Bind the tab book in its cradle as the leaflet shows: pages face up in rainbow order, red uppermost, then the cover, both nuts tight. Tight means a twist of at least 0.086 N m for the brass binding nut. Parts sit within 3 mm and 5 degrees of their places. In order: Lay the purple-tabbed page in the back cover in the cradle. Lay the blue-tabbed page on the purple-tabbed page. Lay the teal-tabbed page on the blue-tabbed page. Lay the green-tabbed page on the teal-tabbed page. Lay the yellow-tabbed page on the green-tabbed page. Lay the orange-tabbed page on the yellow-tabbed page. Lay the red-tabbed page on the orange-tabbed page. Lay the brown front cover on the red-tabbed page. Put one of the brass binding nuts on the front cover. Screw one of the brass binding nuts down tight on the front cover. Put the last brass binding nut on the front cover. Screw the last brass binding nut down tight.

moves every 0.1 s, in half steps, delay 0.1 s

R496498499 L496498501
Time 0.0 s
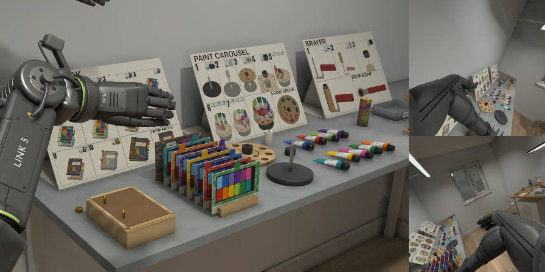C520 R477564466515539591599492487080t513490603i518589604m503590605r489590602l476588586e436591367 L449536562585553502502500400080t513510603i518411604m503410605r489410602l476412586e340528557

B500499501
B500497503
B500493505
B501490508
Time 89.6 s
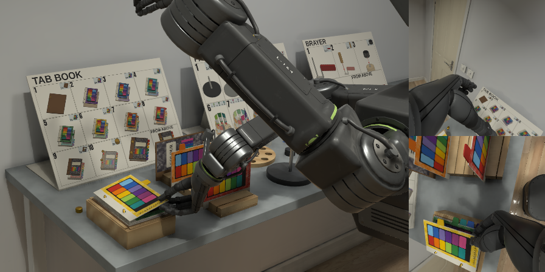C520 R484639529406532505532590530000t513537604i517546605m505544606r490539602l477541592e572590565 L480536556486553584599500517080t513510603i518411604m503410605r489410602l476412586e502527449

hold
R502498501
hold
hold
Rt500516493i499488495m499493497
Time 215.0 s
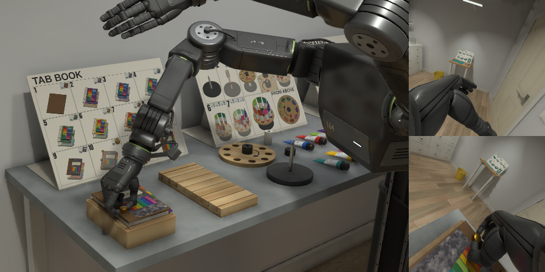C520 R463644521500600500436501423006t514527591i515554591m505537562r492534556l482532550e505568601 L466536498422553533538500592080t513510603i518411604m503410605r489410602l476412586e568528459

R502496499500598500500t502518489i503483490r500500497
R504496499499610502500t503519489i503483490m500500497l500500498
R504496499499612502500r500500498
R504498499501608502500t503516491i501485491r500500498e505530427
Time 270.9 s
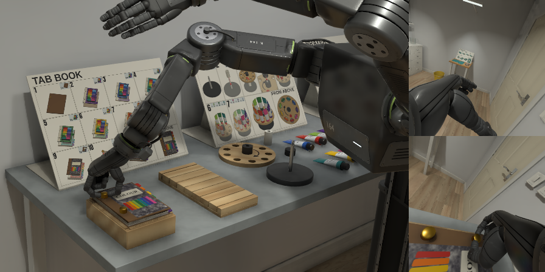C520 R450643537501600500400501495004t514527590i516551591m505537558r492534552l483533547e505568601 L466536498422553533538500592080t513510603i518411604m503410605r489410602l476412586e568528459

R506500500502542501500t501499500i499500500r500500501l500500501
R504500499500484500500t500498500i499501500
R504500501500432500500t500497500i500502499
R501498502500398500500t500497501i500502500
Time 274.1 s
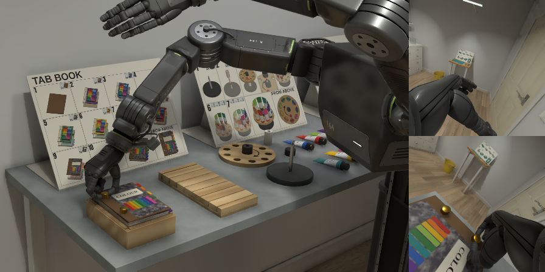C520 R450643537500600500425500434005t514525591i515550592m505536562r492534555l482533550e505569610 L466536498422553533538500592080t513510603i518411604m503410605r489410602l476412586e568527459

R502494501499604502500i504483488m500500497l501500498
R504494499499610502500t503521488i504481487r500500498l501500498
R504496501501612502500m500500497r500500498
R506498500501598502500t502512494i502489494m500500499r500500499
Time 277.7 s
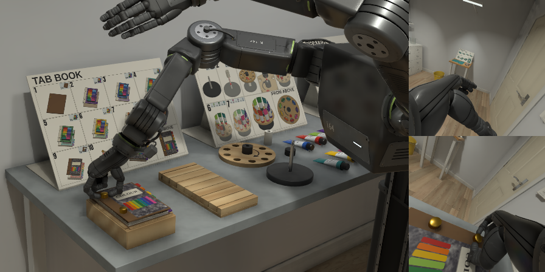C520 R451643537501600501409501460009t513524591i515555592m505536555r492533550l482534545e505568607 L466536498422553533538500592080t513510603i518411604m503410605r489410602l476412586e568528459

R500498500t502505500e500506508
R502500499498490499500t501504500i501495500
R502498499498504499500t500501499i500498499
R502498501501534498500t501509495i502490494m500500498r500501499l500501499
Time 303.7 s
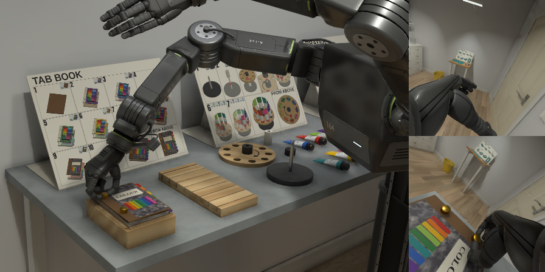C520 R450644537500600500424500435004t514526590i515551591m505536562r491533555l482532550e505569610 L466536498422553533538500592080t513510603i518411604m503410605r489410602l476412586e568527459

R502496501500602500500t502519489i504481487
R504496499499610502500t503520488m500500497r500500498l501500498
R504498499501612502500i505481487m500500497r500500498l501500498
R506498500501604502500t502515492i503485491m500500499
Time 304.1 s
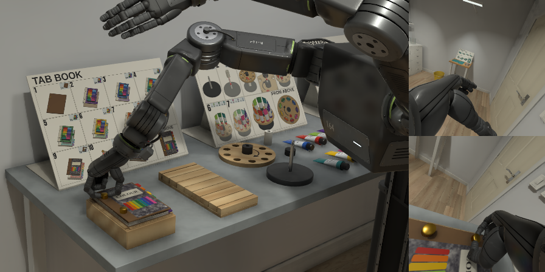C520 R450644537501600500401501490003t514527590i516550591m505536559r492534552l483533547e505568604 L466536498422553533538500592080t513510603i518411604m503410605r489410602l476412586e568527459

R506500500502574501500t501504498i501495498m500500501r500500501l500500501
R505500497500530500500t499499500i500501500m500500502
R504500499500472500500t500498500
R502498501500424500500t500497500i500502499
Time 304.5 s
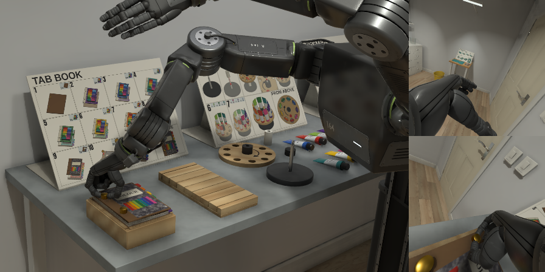C520 R451644537500600500404500527005t514526590i515551592m505536559r492533553l482533548e505570594 L466536498422553533538500592080t513510603i518411604m503410605r489410602l476412586e568527460

R501498502500396500500t500497501i500502499
R501496502500386500500t500497500i500503500
R500496500499386502500t500499500i500503500e505502559
R498496499498394501500t501503500i500498501m500500503r500500502l500500502
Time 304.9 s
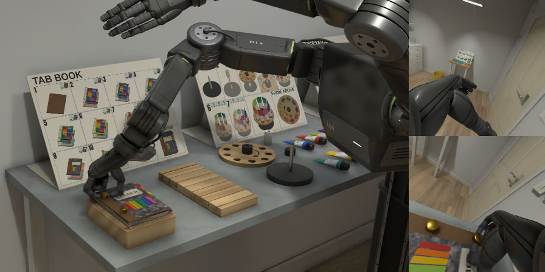C520 R451644537501600501406501466010t514523591i515554591m505536559r492534553l482533548e505569605 L466536498422553533539500592080t513510603i518411604m503410605r489410602l476412586e568527459

R498496499498428501500t501505500i500495500
R500498500r500500502l500500502
Rt500504500i500495500
R502498501498504499500t500505497i501494497m500501499
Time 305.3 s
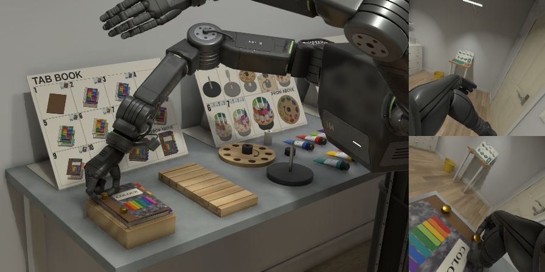C520 R450644537500600501426501432005t515526591i515552592m505536562r492534555l482533550e505570610 L466536498422553533538500592080t513510603i518411604m503410605r489410602l476412586e568527459

R502498501498536499500t501513493i503487492m500500498r500500498l500500498
R502498501500572500500t503520487i505481485m500500497l501500498
R502496499500598500500t503519489i504481487m500500497r500500497
R504496499501610502500t504520488i503480486m500500497l501500498
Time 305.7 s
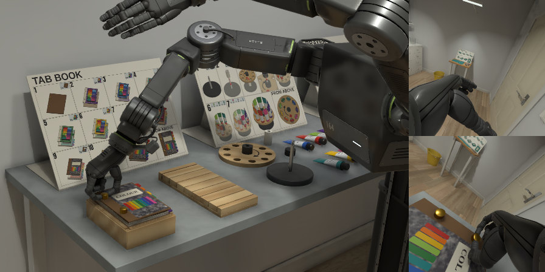C520 R450644537501600500411501454003t514527590i516551592m505536560r492534554l482533548e505569609 L466536498422553533538500592080t513510603i518411604m503410605r489410602l476412586e568527459

R504496499501612502500m500500497r500500498
R504498499501608502500t503517491i504483490
R504498499501580502500t500507497i501493497m500500501r500501500
R505500497t499500500i500501500r500500501l500500501
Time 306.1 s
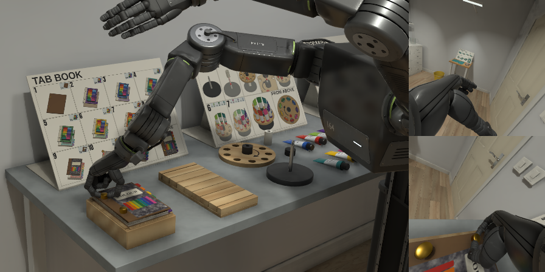C520 R451644537500600500402500518003t514527591i515550592m505536556r492533552l483533547e505568598 L466536498422553533538500592080t513510603i518411604m503410605r489410602l476412586e568527459

R504500499500484500500t500499500e501492504
R502500501500432500500t501497500i500502499
R501498502500398500500t501497500i500502499
R502496501500386500500t500495500i500504500
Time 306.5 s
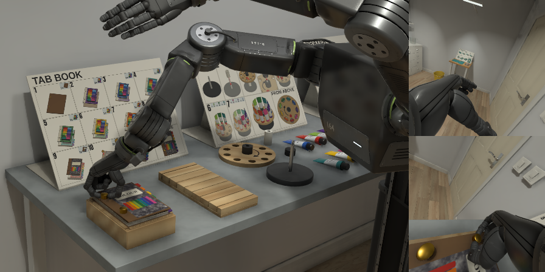C520 R451644537500600500400500504006t514525591i515553592m505536558r492533553l482533548e505568597 L466536498422553533538500592080t513510603i518411604m503410605r489410602l476412586e568527459

R499496502498386499500t499498500
R498496501498392501500t500501500i500499500m500500504r500500503l500500502
R498496499497420503500t500505500i500495500
R500498500t501505500l500500502
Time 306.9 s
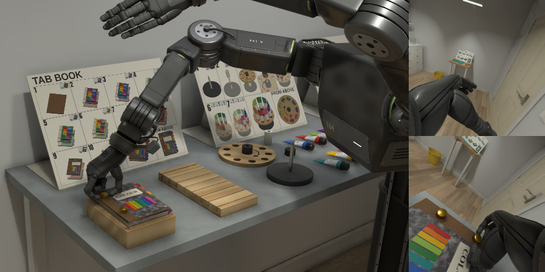C520 R451644537501600501419501441009t514523591i515555592m505536560r492533554l482533549e505568608 L466536498422553533538500592080t513510603i518411604m503410605r489410602l476412586e568527459

Rt501504500i501495500
R502500499498502499500t500499499i500498499
R502498499501530498500t501508496i502491495m500500499r500501498l500500499e499502489
R502498501501566498500t502516491i503484490m500500497r500500497l500500498
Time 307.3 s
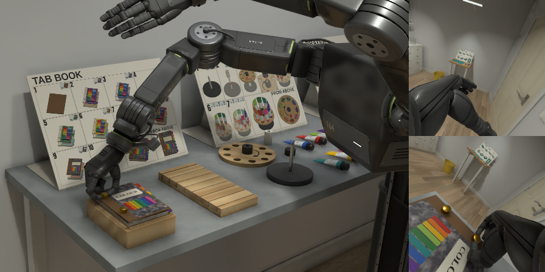C520 R450644537500600500425500433006t514525591i515551592m505536562r492533556l482533550e505569610 L466536498422553533538500592080t513510603i518411604m503410605r489410602l476412586e568527459

R502496501500594500500t503520488i504482487l501500498
R502496501499608502500m500500497r500500498l501500498
R504496499499612502500t503521488i504481487m500500497r500500498l501500498
R504498499501612502500r500500498
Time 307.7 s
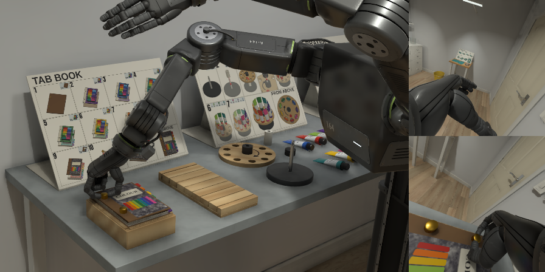C520 R450644537501600500401501483004t514527590i515550591m505536559r492534553l483533547e505568605 L466536498422553533538500592080t513510603i518411604m503410605r489410602l476412586e568527459

R506498500502584501500m500500497r500500498l500500498
R504498499502548501500t503520487r500500498l500500498e502504453
hold
Rm500500498r500500498l500501498
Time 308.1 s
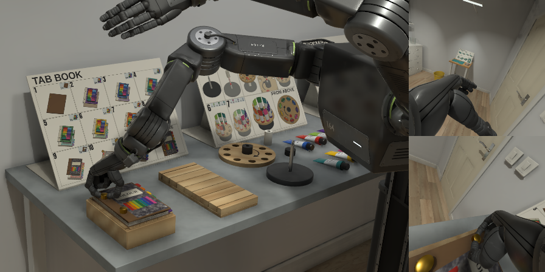C520 R451644537500600500404500528003t514527591i515550592m505536555r492533550l482533545e505570594 L466536498422553533538500592080t513510603i518411604m503410605r489410602l476412586e568527459

hold
Rt503519489i504482488
R504500501500502500500t501509496i502491496
R504500501500504500500t500499500i500499500m500500501r500500501l500499501
R504500501500476500500i500501500
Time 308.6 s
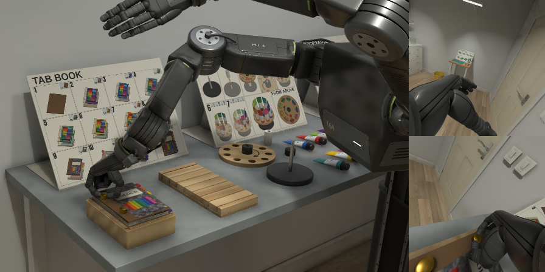C520 R451644537500600500404500529003t514527591i515550592m505536554r492533548l482534544e505569593 L466536498422553533538500592080t513510603i518411604m503410605r489410602l476412586e568527459

R502500501500436500500t500498500i499502500
R502498501500402500500t500498500i500502500
R501496502498388499500t500495501i500504500
R499496502498386499500t500496500i499505500m500500504r500500503l500500502
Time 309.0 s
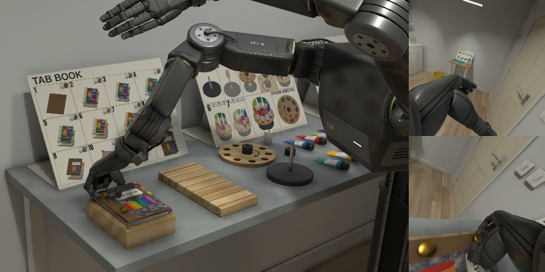C520 R451644537500600501400500499007t514525591i515553592m505536555r492533549l482533545e505568600 L466536498422553533539500592080t513510603i518411604m503410605r489410602l476412586e568527459

R498496501498388501500i499505499m500500505l500500503
R496496499497412503500t500506499i500495500m500500507r499500506l500500505
R498498499t501505500i501495500
hold
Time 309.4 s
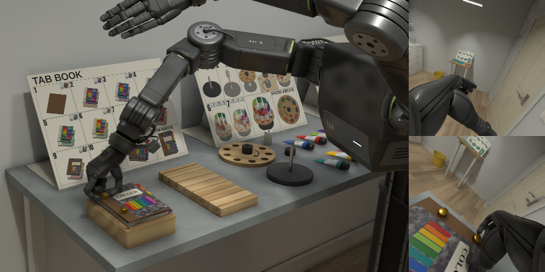C520 R451644537501600501422501438011t514522591i514557592m505536560r492533553l482533548e505570610 L466536498422553533539500592080t513510603i518411604m503410605r489410602l476412586e568527459

R502498501498498499500t500498500i500495500
R502498501501522498500i501495500
R502498501501560498500i500499499
R504498501500590500500t501507496i502493495m500500499r500501498l500500499e498474452
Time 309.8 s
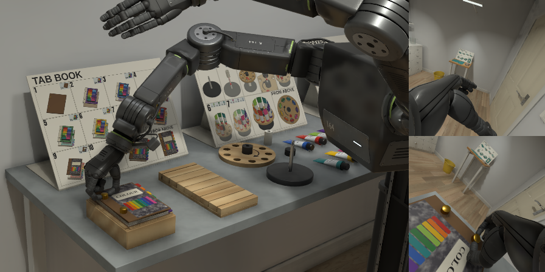C520 R450644537500600500424500435007t514524591i515550592m505536562r491533556l482533550e505570610 L466536498422553533538500592080t513510603i518411604m503410605r489410602l476412586e568527459

R504496501499606502500t502516492i503487490m500500497r500500497l501500498
R504496501501610502500t503521489i504482488
R504496501501612502500t503519490m500500497r500500498l501501498
R506498500501594502500t501510496i502490495m500500499l500500499
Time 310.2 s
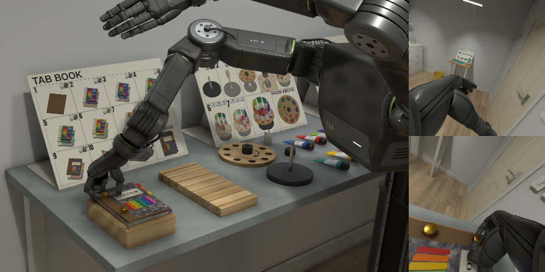C520 R450644537501600499401501488004t515526590i515550591m506536560r491533553l482533548e505567602 L466536498422553533538500592080t513510603i518411604m503410605r489410602l476412586e568527459

R506498500501560502500t500500499i501500500m500500502r500500501l500500501
R506498500502508501500t499498499i500501499m500500502
R504498501502450501500i500502499
R501498502500410500500t500497500i500502499
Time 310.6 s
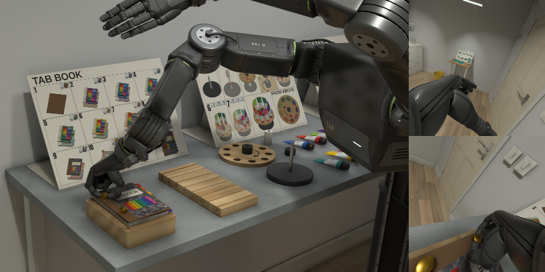C520 R451644537500600500404500527005t514525590i516551592m506536561r491533554l482533548e505568593 L466536498422553533538500592080t513510603i518411604m503410605r489410602l476412586e568527459

R501496502500390500500t500497501i500502500
R501496502498386499500t500499500i500502500
R500496500498390499500
R498498499498406501500t501504501i500497501m500500502r500500502l500500501
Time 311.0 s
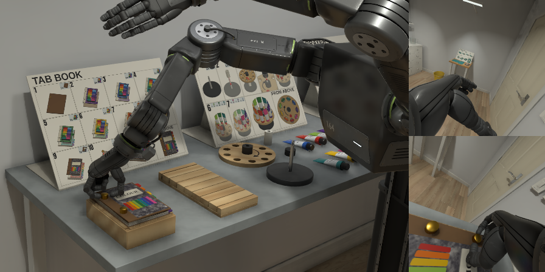C520 R451644537501600501405501468010t514522590i515554591m506536561r491533554l482533549e505567605 L466536498422553533539500592080t513510603i518411604m503410605r489410602l476412586e568527459

R498498499497440503500i500496501
R500500500t500504501i500495501
R502498501498496501500t500502500i500499500
R502500501500514500500t500505497i501494496m500500499r500500499
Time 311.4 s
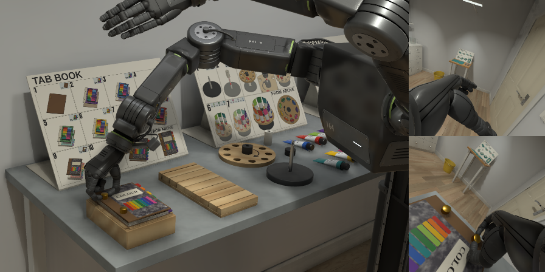C520 R450644537500600500427500432006t515525591i515551592m506536562r491533556l482533550e505569610 L466536498422553533538500592080t513510603i518411604m503410605r489410602l476412586e568527459

R502498501501548498500t501513493i502487491m500500497r500500498l500500498e498498483
R502498501501582498500t502519488i504481486r500500497l501500498
R502496501500602500500t503519489m500500497
R504496499499610502500t505520488i499481487m500500497r500500498l501501498
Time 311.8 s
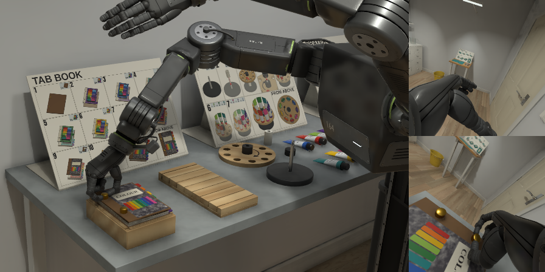C520 R450644537501600500413501451003t513527590i521549591m506536560r491533554l482533548e505569608 L466536498422553533538500592080t513510603i518411604m503410605r489410602l476412586e568528460

R504496501501612502500r500500498
R504498501501602502500m500500497r500500498l500500498
R504498501501566502500r500500498l500500498
R504498499502532501500
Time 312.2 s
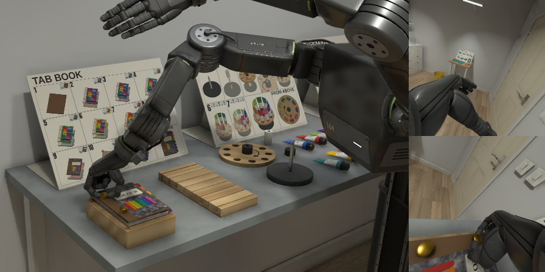C520 R450644537500600499401501516004t515527591i515550592m506536557r492533552l482534546e505569597 L466536498422553533538500592080t513510603i518411604m503410605r489410602l476412586e568528460

Rm500500498r500500498l500500498
hold
Rm500500498r500501498l500501498
Rt501513493i503487492l500501499
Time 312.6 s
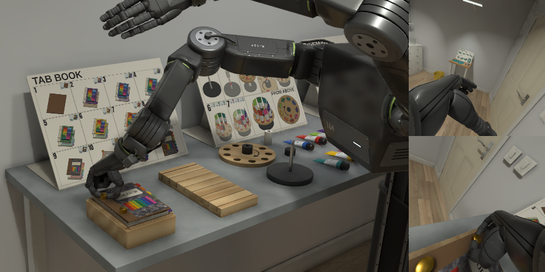C520 R451644537500600500404500529004t516527590i515550592m506536554r492533549l482534544e505570593 L466536498422553533538500592080t513510603i518411604m503410605r489410602l476412586e568528460

R504500499500504500500t500503499i501496499m500500501r500500501l500500501
R504500499500494500500t500499500i500501500
R504500501500456500500t500498500
R502498501500418500500t500498500i500502500
R501498502498394499500t500497500i500502500
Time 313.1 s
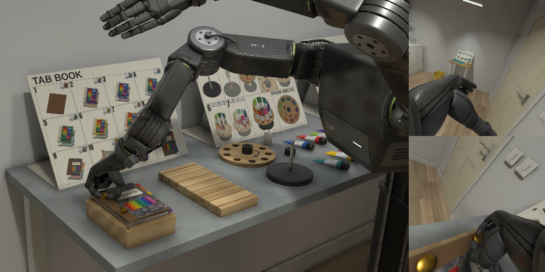C520 R451644537500600500402500522005t516526591i515552592m506536555r492533550l482534545e505569595 L466536498422553533538500592080t513510603i518411604m503410605r489410602l476412586e568528460

R501498502498386499500t499495500i499506500m500500502r500500501l500500501
R499496502498386499500t499497500i499506499m500500504r500500502l501499502
R498496499498396501500t499504500i500497500m500500507r500500505l501499505
R496496499497430503500t499505500i501495500
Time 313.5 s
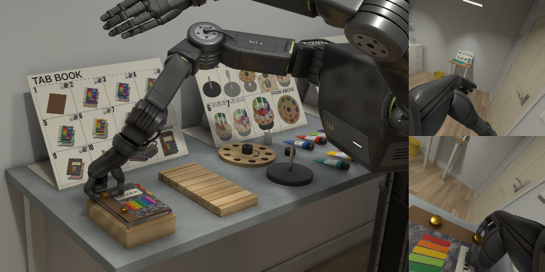C520 R451644537501600501406501465011t516522591i515555592m506536556r492533550l482534545e505569608 L466536498422553533539500592080t513510603i518411604m503410605r489410602l476412586e568528459

R500500500497468503500l500500503e500504506
R502500501t500503500i501495500
R502498501498508499500t500498500i501495500
R502498501501542498500t500502498i500496497
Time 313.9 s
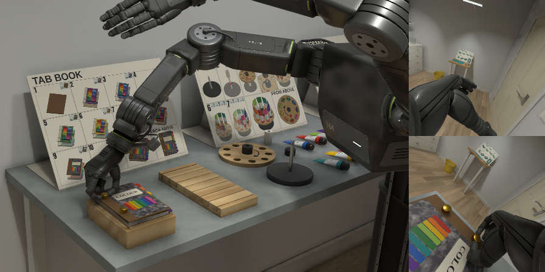C520 R450644537500600500427500432005t515526591i515552592m506536562r492533555l482533550e505570611 L466536498422553533538500592080t513510603i518411604m503410605r489410602l476412586e568527459

R502498501501576498500t501511494i502489493m500500498r500501498l500500498
R504496501500600500500t502519489i503484488m500500497r500500497
R504494501499610502500t503519489i504483488l501500498
R504496499501612502500t503521488i503481487m500500497r500500498l501501498
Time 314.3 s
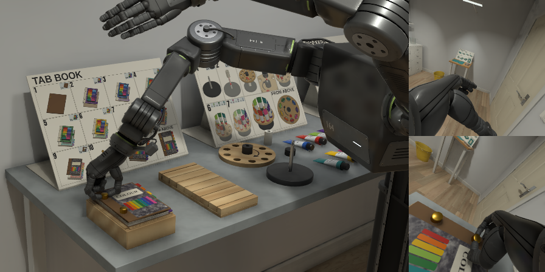C520 R450644537501600500407501463004t514526590i516550591m506536561r492534553l482533548e505567606 L466536498422553533538500592080t513510603i518411604m503410605r489410602l476412586e568527459

R506498500501606502500t502516492i502485491l501500499
R506498500501576502500t500505497i501494497m500500501r500501500l499500500
R506498500502536501500t500499500i500500499r500500501l500500501
R504498499502478501500t500498500i499501500l500500501
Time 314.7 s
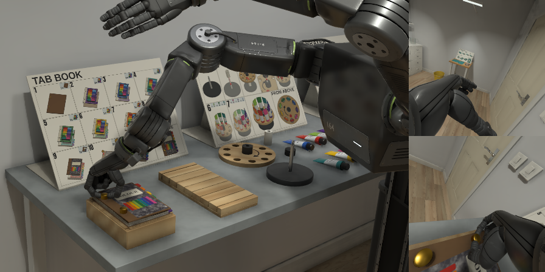C520 R451644537500600499403500524004t514527590i516550592m506536558r492534552l482533547e505568595 L466536498422553533538500592080t513510603i518411604m503410605r489410602l476412586e568527460

R504498501500428500500t500497500i500502500l500500501
R501496502500398500500t500497500i500502499
R499496502500386500500t500497500i500503500
R500496500498386499500t500499500i500503499
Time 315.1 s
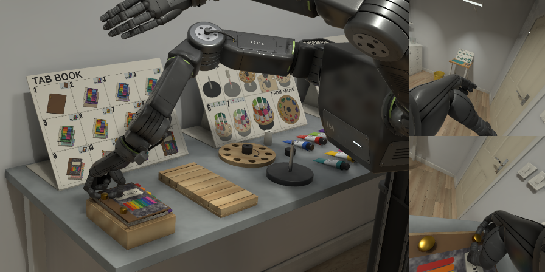C520 R451644537500600500400500494008t514524590i516553592m506536560r492534553l482533548e505568601 L466536498422553533539500592080t513510603i518411604m503410605r489410602l476412586e568527459

R498496499498392501500t500502500i499499500m500500502r500500503l501500502
R498496499497424503500t501505500i500496500
R500498500
Rt500504500i500495500
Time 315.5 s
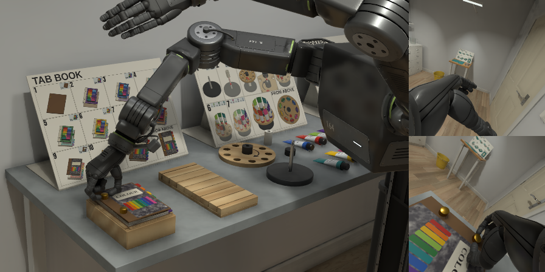C520 R450644537500600501423501436008t514524590i515553591m506536561r492534555l482533550e505569610 L466536498422553533538500592080t513510603i518411604m503410605r489410602l476412586e568527459

R502498499498502499500t500500499i500498499
R502498501501532498500t501508496i502491495m500500499r500500498l500500499e500500492
R502498501501570498500t502516491i503484489m500500497l500500498
R502496501500598500500t503519489i504482487r500500497
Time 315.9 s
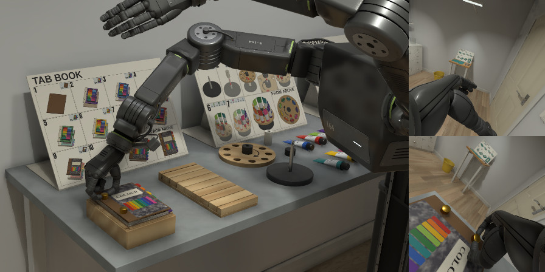C520 R450644537500600500423500436005t514526590i515551591m506536562r492534555l483533550e505570610 L466536498422553533538500592080t513510603i518411604m503410605r489410602l476412586e568527459

R502496499499610502500i503482488m500500497l500500498
R504496499499612502500t504520489i503481488m500500497r500500498l500500498
R504498499501610502500i504481487r500500498
R504498499501580502500t504520488m500500497r500500498l501500498e502504430
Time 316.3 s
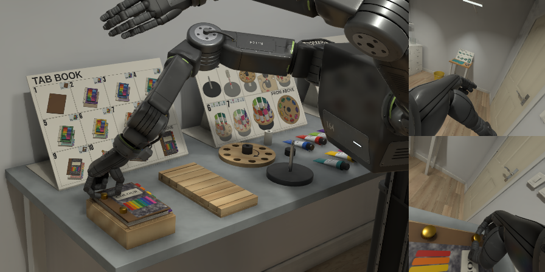C520 R450644537501600499400501493003t513527590i515550591m506536558r492534552l482533547e505569602 L466536498422553533538500592080t513510603i518411604m503410605r489410602l476412586e568527460

R504500499502544501500
Rm500500498r500500498l500500498
hold
Rm500501498r500500498l500500498
